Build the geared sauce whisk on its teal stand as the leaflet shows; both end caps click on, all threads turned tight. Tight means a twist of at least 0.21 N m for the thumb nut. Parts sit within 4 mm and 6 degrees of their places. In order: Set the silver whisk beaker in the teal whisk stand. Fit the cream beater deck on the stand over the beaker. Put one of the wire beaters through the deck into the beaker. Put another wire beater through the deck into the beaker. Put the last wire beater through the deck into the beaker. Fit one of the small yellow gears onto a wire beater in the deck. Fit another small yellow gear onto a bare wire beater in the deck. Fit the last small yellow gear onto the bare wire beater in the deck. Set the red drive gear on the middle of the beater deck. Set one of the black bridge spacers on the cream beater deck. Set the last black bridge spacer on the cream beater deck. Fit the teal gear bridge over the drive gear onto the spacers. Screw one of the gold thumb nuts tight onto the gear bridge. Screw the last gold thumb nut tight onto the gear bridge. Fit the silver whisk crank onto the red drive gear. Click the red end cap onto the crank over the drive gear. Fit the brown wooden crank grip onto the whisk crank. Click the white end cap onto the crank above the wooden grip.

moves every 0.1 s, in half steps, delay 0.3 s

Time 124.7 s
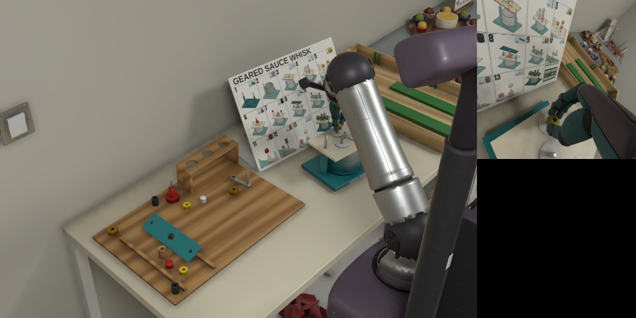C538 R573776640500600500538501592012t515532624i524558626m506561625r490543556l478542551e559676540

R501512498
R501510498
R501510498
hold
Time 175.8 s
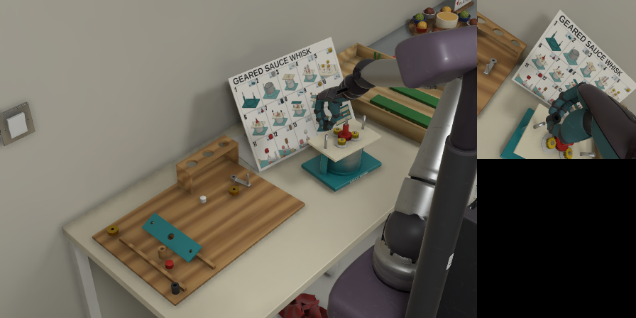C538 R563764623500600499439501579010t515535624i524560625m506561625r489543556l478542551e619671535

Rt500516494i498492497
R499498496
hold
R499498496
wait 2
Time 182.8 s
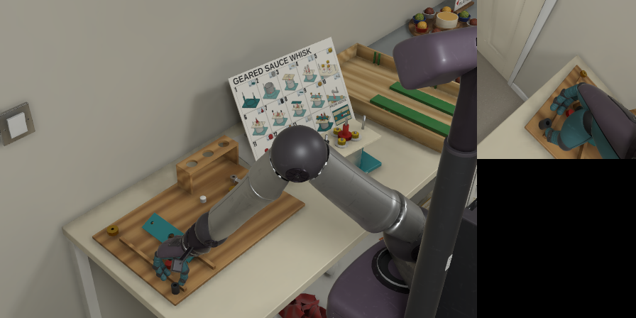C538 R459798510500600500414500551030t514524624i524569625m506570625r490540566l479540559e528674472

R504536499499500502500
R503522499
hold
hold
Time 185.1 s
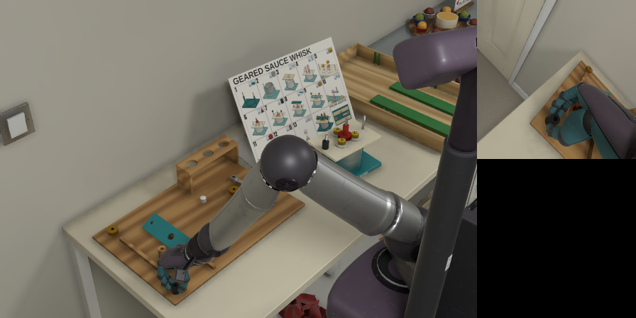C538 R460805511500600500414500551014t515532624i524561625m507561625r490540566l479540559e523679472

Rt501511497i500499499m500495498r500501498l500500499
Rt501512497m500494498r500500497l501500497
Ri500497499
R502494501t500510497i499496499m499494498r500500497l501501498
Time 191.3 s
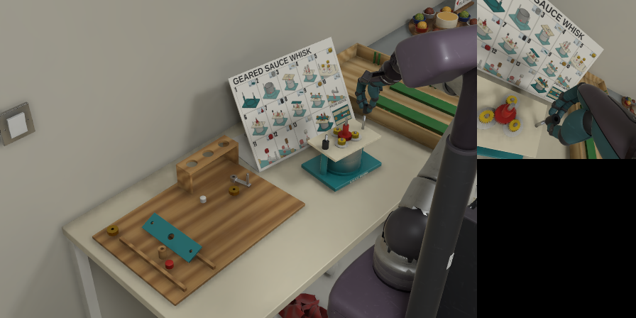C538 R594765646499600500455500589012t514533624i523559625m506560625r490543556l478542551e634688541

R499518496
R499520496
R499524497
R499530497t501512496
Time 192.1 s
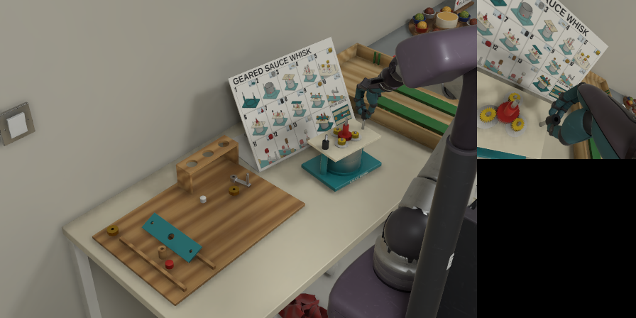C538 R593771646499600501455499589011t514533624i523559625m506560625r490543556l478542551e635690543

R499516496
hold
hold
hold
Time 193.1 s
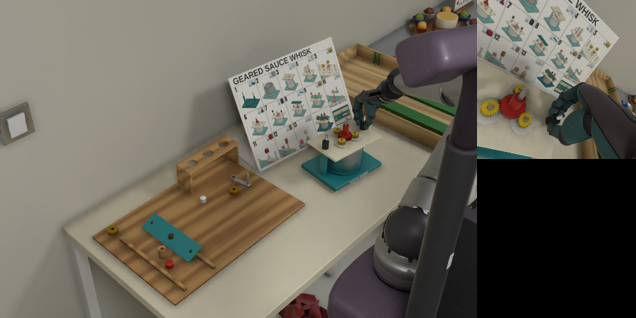C538 R593779646499600501455499589013t514533624i524560625m506562625r490543556l478542551e635693545

R499430496m500503500r500498506l501498505
R496406494r500499504l501499503
R480394483r500499506l501499505
R459394470r500499505l500499504
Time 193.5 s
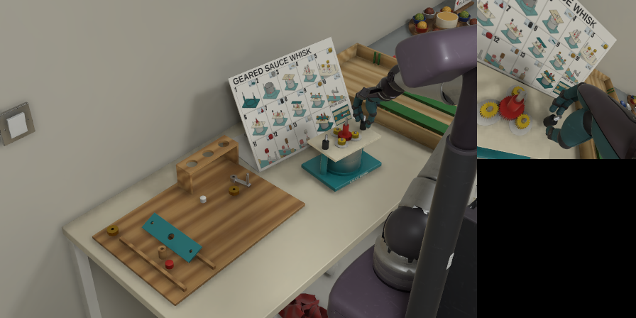C538 R593776646499600501455499589027t514526625i524567625m506569625r490542557l478541552e635692544

R437422456500498500500l500499504
R425454448500492500500t501500500l500500502
R435482455500480500500e497488489
R452496465500468500500r500500501e520518502
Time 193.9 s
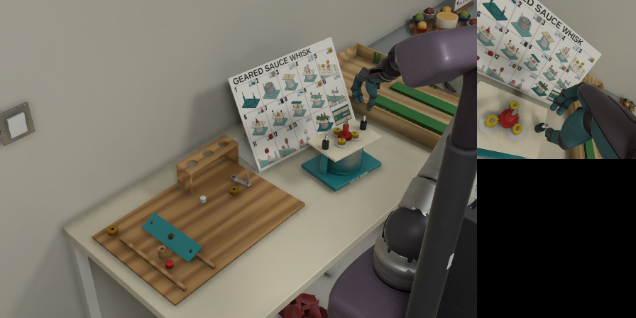C538 R590758644499600501455499589030t514524625i524569625m506569625r490541564l479539557e633683539

R458508467500460500500e530534512
R446514461500456500500
R425522448500456500500
R407528436500456500500
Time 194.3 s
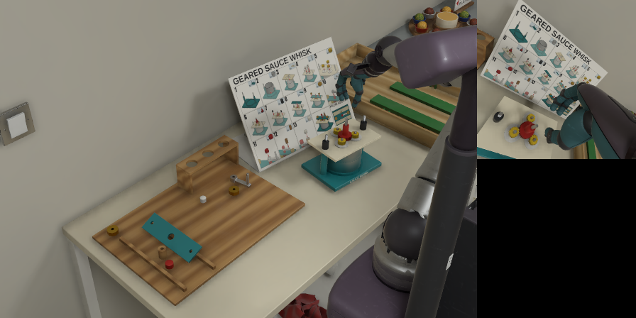C538 R578753636500600501446499584030t515524625i524569625m506569625r490540566l479539559e631679536

R395532428500458500500
R394532427500458500500e489522526
R392532426500458500500e485526533
R395532428500458500500
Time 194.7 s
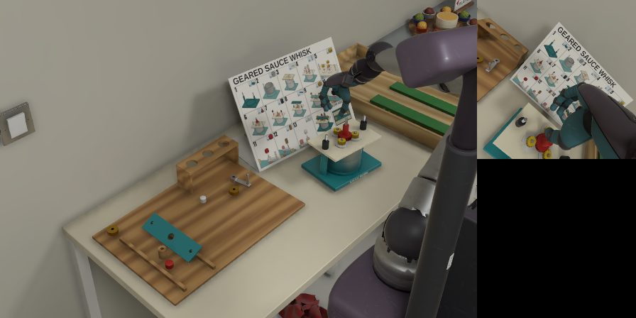C538 R565757628500600501425499566030t515524625i524569625m506569625r490540566l479539559e633684538

R394532427500458500500
R394532427500458500500
R394532427500458500500
R396532426500458500500
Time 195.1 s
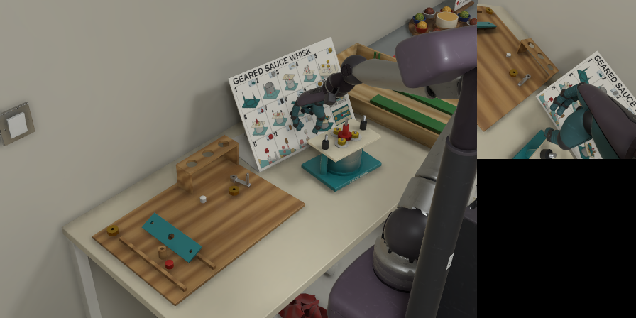C538 R543764613500600501408500540030t515524625i524569625m506569625r490540566l479539559e629689546

R396532426499458502500e448542548
R396532426499458502500e442546548
R395532428500458500500e432546547
R394532427500458500500
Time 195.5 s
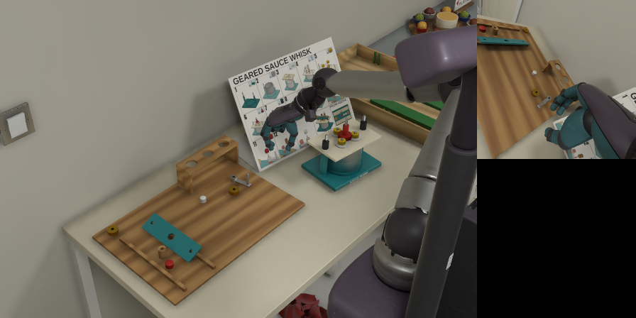C538 R525769602500600501401500517030t515524625i524569625m506569625r490540566l479539559e623692552

R394532427500458500500
R394532427500458500500
R395534428500458500500
R395534428500458500500
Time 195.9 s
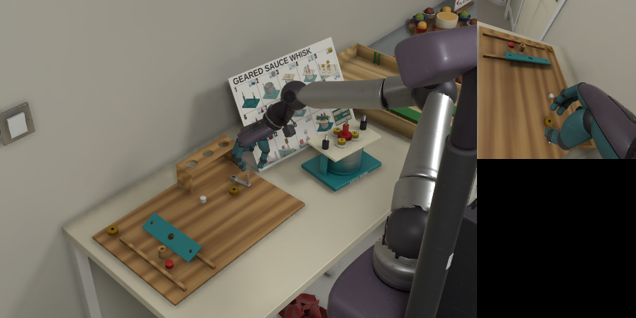C538 R503776588500600500401500487030t515524625i524569625m506569625r490540566l479539559e606702563

R395532428500458500500e391556517
R395532428500458500500e386558509
R395532428500458500500e380558498
R399532429499460502500e382552488
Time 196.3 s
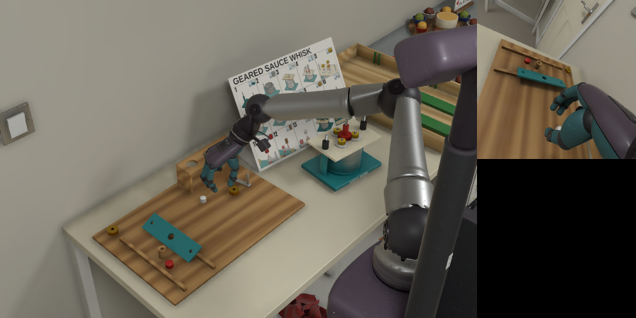C538 R486782577500600500407500463030t515524625i524569625m506569625r490540566l479539559e592708567

R408530434499462502500e384552481
R421528445502466501500e399548475
R447532462502478501500e427540480
R473532480
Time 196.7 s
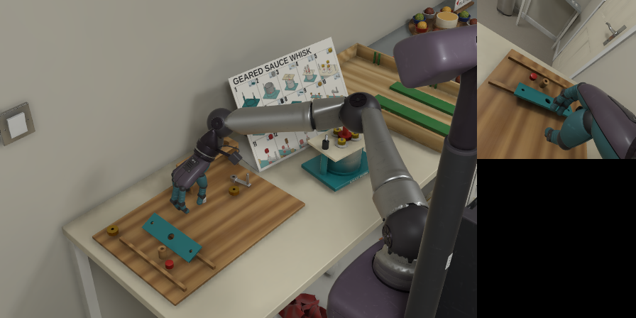C538 R466788564500600500420500440030t515524625i524569625m506569625r490540566l479539559e571719567

R492524493
hold
hold
hold
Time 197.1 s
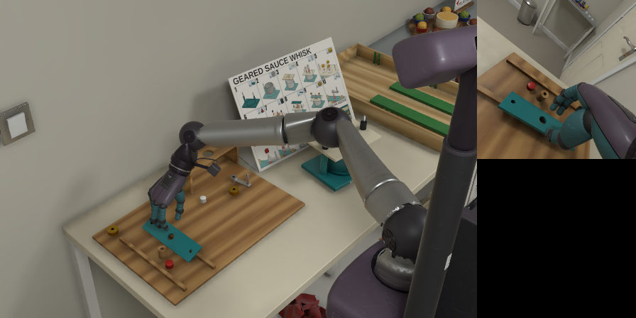C538 R454794556500600500431500428030t515524625i524569625m506569625r490540566l479539559e556726564

hold
hold
R504500501
R506500502
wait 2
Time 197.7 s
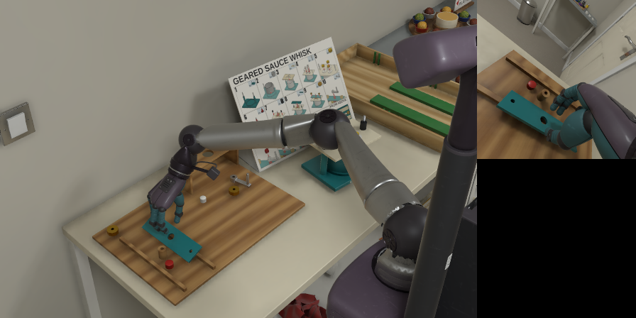C538 R454796556500600500430500428030t515524625i524569625m506569625r490540566l479539559e556727564

hold
Rt500494500i500506500m500506500
Rt500482500i500518500m500518500
Rt500479500i500521500m500521500
hold
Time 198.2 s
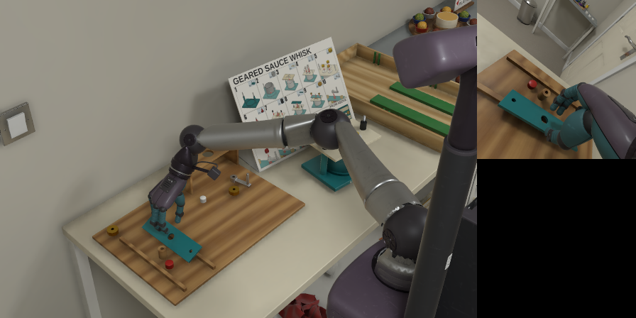C538 R454796556500600500430500428030t515524625i524570625m506569625r490540566l479539559e556727564

hold
hold
R502500501
R502514501
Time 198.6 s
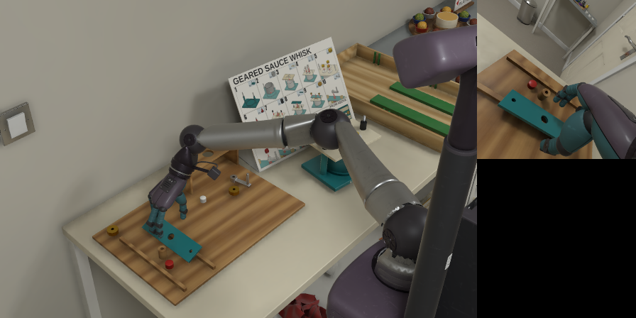C538 R454796556500600500430500428072t515503625i524591625m506590625r490540566l479539559e556727564

R504530499
R504540499
R504538499
R503532499
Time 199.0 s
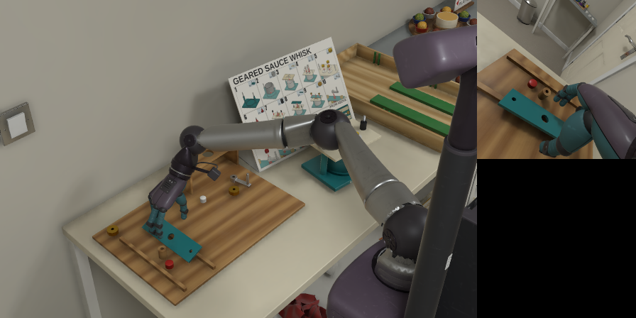C538 R454798557500600500430500428074t515502625i524592625m506591625r490540566l479539559e556727564

R503526499
R503518499
hold
R503502499
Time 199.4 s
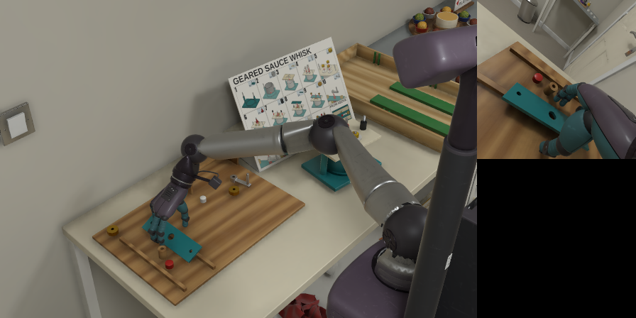C538 R455805557500600500430500428074t515502625i524592625m506591625r490540566l479539559e556731564

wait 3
R505498504
R508498507
R510498509
R510498508
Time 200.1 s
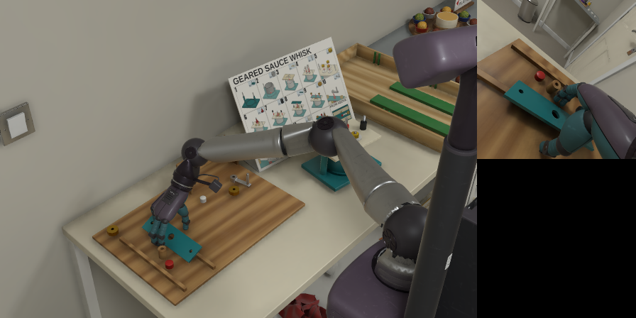C538 R455807557500600500430500428074t515502625i524592625m506591625r490540566l479539559e556732564

R508498507
R507498504
R505498504i499499501
R504498501
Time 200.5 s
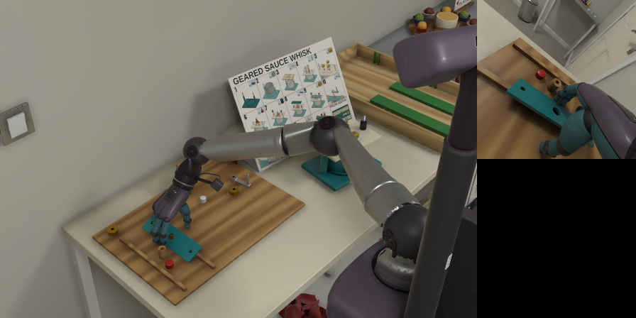C538 R456807558500600500430500428075t515502625i524592625m506592625r490540566l479539559e557732565

R503496499i499498500m500498500
R503492499
R503490499m500499500
R501488498
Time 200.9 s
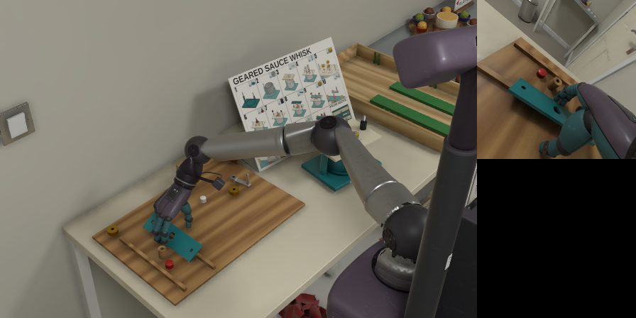C538 R457807559500600500430500428075t515502625i524592626m506592625r490540566l479539559e557732565

R501488498i501501500
R501488498
R501488498
R501488496
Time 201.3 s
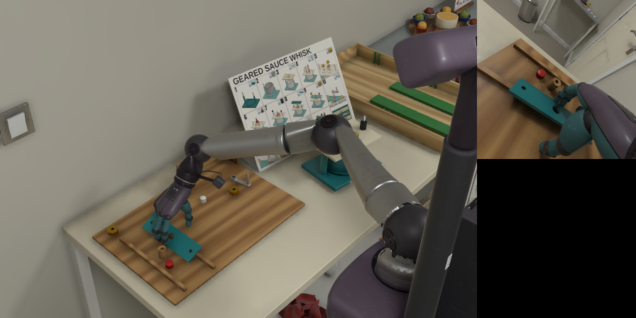C538 R457805559500600500430500428074t515502625i523590625m506591625r490540566l479539559e557731565

R498490493
R495492490
R493496489
R494500492
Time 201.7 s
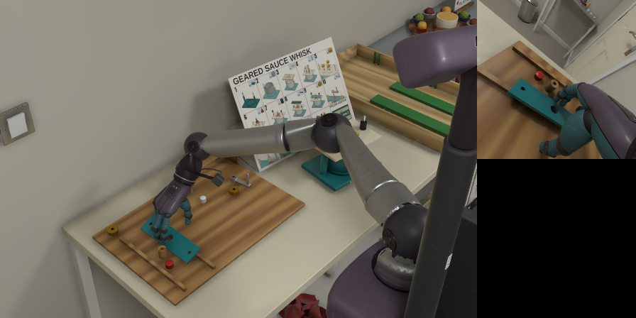C538 R456803558500600500430500428074t515502625i524591625m506591625r490540566l479539559e557730565

R497500495
R499500497
hold
hold
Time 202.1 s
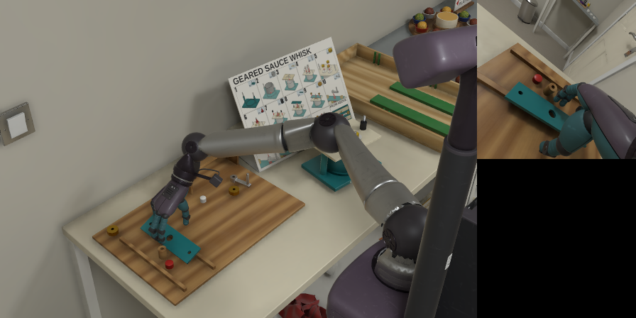C538 R455803557500600500430500428074t515502625i524591625m506591625r490540566l479539559e556730564

hold
R500484494497500503500
R496472488494500506500
R483472475491500508500e498510499
R472482463
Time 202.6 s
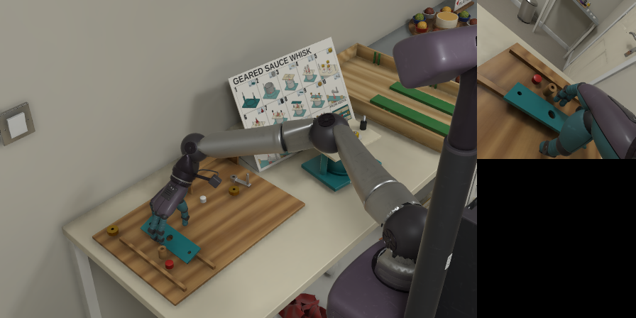C538 R455803557500600500430500428074t515502625i524591625m506591625r490540566l479539559e556730564

R464492455
R463498454
R471506465
R482512477
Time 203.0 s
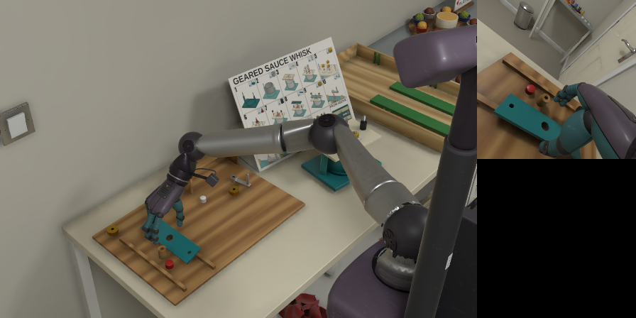C538 R451799552496600496431495428074t515502625i524591625m506591625r490540566l479539559e555730564

R493520489
R499522496
R503516499
R506506502
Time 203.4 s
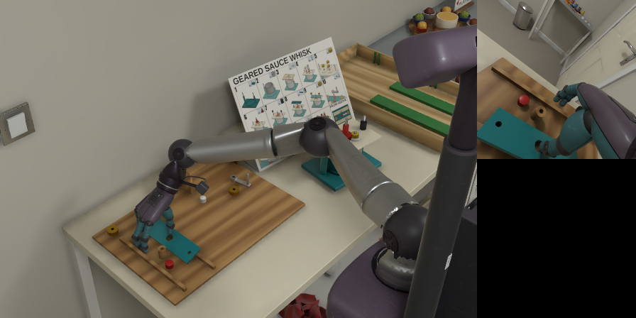C538 R445800546497600496431495428074t515502625i524591625m506591625r490540566l479539559e550731562

R507500504
R510498508
R511498510
R511498510
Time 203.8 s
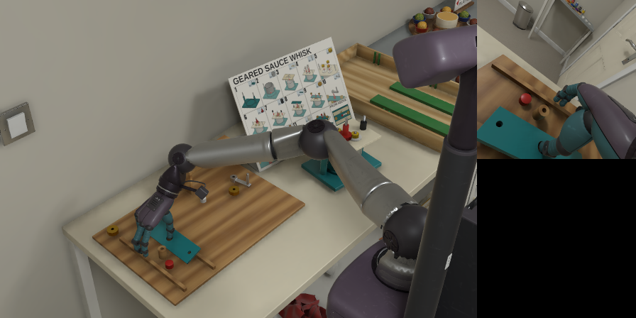C538 R445803546496600496431495428074t515502625i524591625m506591625r490540566l479539559e549732561

R510498509
R510498508
R509498505t500498499
R507498504
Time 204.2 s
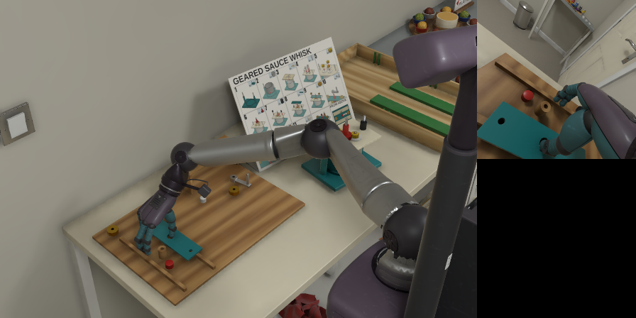C538 R447803547496600496431495428072t515504625i524591625m506591625r490540566l479539559e551732562

hold
hold
hold
R501498498
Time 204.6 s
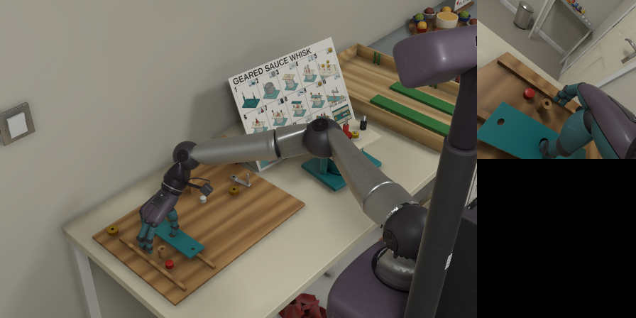C538 R448803548496600496431495428073t515502624i524591625m506591625r490540566l479539559e552732562

Rt500500501
R501498496
R501498498
Rt500501500
hold
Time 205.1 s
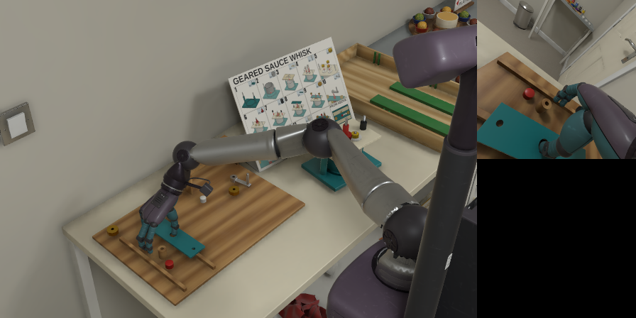C538 R448803548496600496431495428074t515501624i524591625m506591625r490540566l479539559e552732562

hold
R503486499
R504474501
R515472513503498499500
R525480525505498497500e516492508
R535492535506496496500
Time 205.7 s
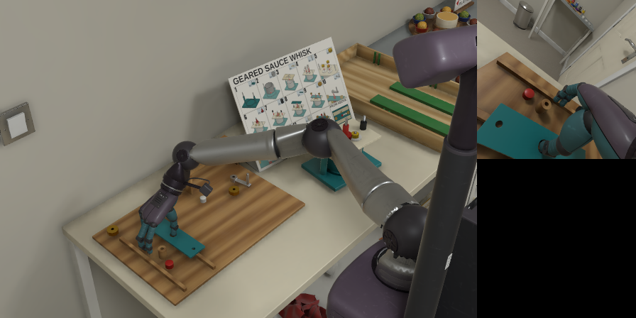C538 R448803548496600496431495428073t515502625i524591625m506591625r490540566l479539559e551732562

R534502537506496496500
R527514528
R516524516
R509530505
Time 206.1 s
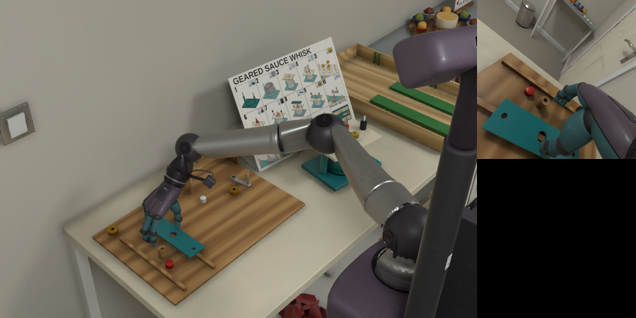C538 R451799552498600498431497427073t515502625i524591625m506591625r490540566l479539559e554730564

R506528502
R503520499
hold
hold
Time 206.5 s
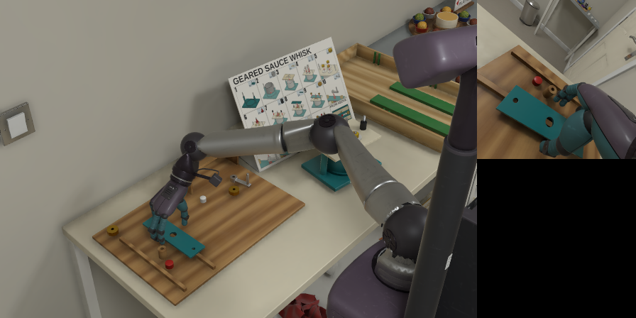C538 R455803556499600500432499426073t515502625i524591625m506591625r490540566l479539559e556731564

R502498501
hold
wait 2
Rt500504500i500495500m500495500
hold
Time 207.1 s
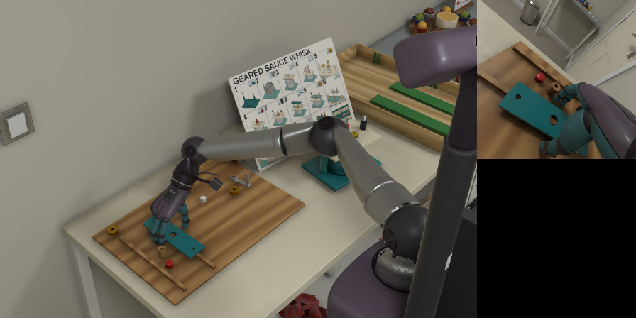C538 R455805556499600500432499426073t515502625i524591625m506591625r490540566l479539559e556732564

Rt500504500i500495500m500495500
Rt500504500i500495500m500495500
Rt500504500i500495500m500495500
Rt500504500i500495500m500495500
Rt500504500i500495500m500495500
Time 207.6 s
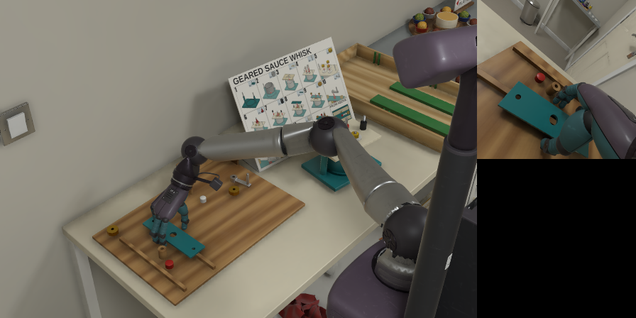C538 R455805556499600500432499426064t515506625i524586625m506585625r490540566l479539559e556732564

Rt500504500i500495500m500495500
Rt500504500i500495500m500495500
Rt499500500i499500500m500499500
Rt500507499i499498499m500498499r500500499
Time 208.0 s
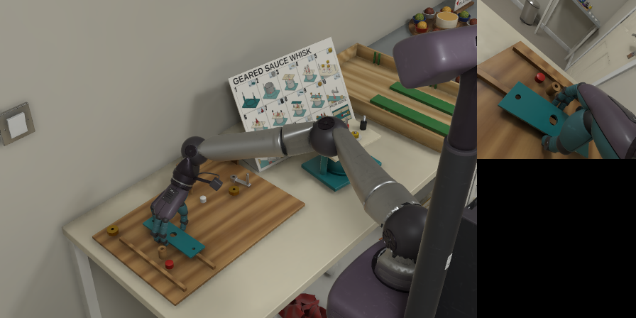C538 R455805556499600500432499426053t515511625i524579625m506579625r490540566l479539559e556732564

Rt501514498i499495499m500495498r500500497l501500497
Rt501519498i500492499m500492498
Rt501517498r500500497
R503488499t501518498i499490499m500490498r500500497l501500497
R504472499i499490499
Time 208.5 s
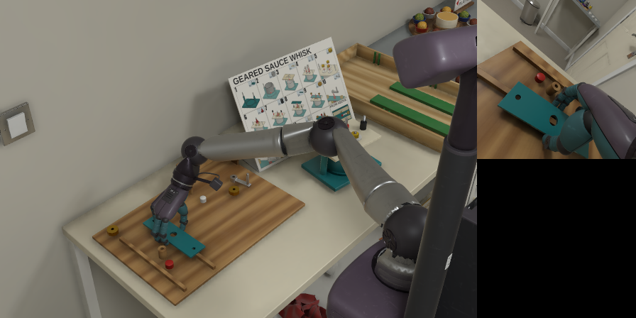C538 R455806556499600500432499426050t515513624i523578625m506578625r491540564l479539558e556732564

R516460508500506500500r499500497l500500498
R537458521500514500500r499500497l500500498
R563460540500526500500
R586458554500534500500m499491498r500501498l500501498e606454524
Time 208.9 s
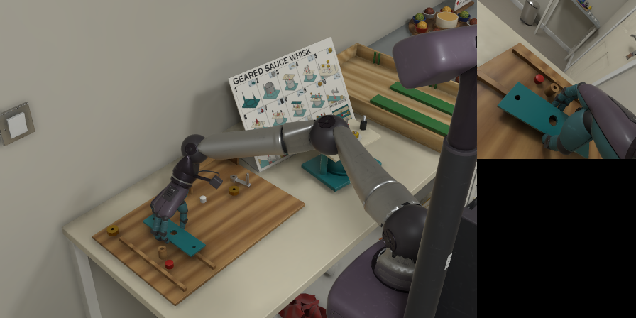C538 R455803556499600500432499427049t515513624i524577625m507577625r491540561l480539555e556731564

R599456562500540500500e618450520
R605456566500542500500e621446510
R606456567500542500500r500501499l500501499e616442500
R605456566500542500500e611442490
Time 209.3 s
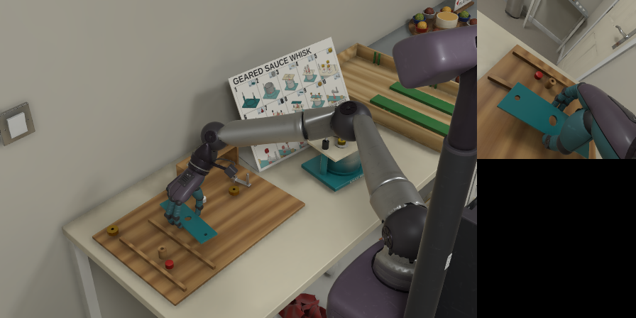C538 R467796564499600500421500439049t515513624i524577625m506577625r490540558l479540552e569724568

R605456566500542500500e605444482
R605456566500542500500r500501499l500501499e599446476
R605456566500542500500e595446468
R605456564500542500500e588448464
